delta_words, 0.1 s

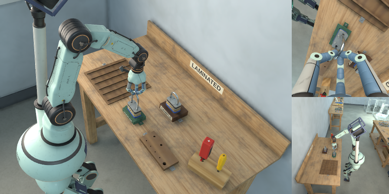R 8 1138 1150, 0 100 0, 86 0 51, 4, tips 0 -15 146, 6 4 144, -6 4 144. Base. Camera 1317, 4 71 70, 100 -5 0

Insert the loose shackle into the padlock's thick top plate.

R right 0 tipaway 0 open 3t500524485i490482488m508484491 B500500500
